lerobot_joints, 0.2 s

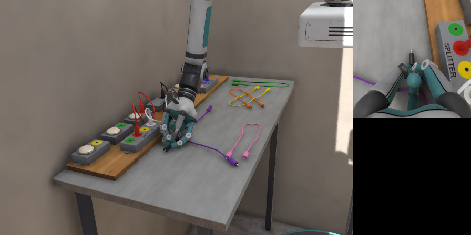R joints -13 67 105 99 42 -25, 498 271 13, 5 69 -72, 54 -62 -56, 20, tips 0 22 112, -6 5 129, 5 7 143, 16 -17 84, -9 -3 143. Torso joints 884. Base. Camera 78 1074 473, 41 -83 -38, -91 -42 -5
{"j1.pos": -12.7, "j2.pos": 67.5, "j3.pos": 104.7, "j4.pos": 99.0, "j5.pos": 42.3, "j6.pos": -24.9, "grip.pos": 13, "thumb_x.pos": 0.0, "thumb_y.pos": 21.8, "thumb_z.pos": 112.3, "index_x.pos": -5.8, "index_y.pos": 4.9, "index_z.pos": 129.3, "middle_x.pos": 5.5, "middle_y.pos": 7.3, "middle_z.pos": 143.4, "ring_x.pos": 15.5, "ring_y.pos": -17.3, "ring_z.pos": 84.3, "little_x.pos": -8.9, "little_y.pos": -2.6, "little_z.pos": 143.2, "t1.pos": 883.8, "forward.pos": 0.0, "left.pos": 0.0, "turn_left.pos": 0.0}

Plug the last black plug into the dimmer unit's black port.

{"j1.pos": -12.8, "j2.pos": 67.5, "j3.pos": 104.7, "j4.pos": 99.0, "j5.pos": 42.3, "j6.pos": -25.0, "grip.pos": 11, "thumb_x.pos": 0.0, "thumb_y.pos": 24.9, "thumb_z.pos": 107.7, "index_x.pos": -15.6, "index_y.pos": 5.0, "index_z.pos": 118.1, "middle_x.pos": -3.3, "middle_y.pos": 1.3, "middle_z.pos": 136.9, "ring_x.pos": 12.3, "ring_y.pos": -16.6, "ring_z.pos": 93.0, "little_x.pos": -1.7, "little_y.pos": 5.2, "little_z.pos": 137.2, "t1.pos": 883.7, "forward.pos": 0.0, "left.pos": 0.0, "turn_left.pos": 0.0}
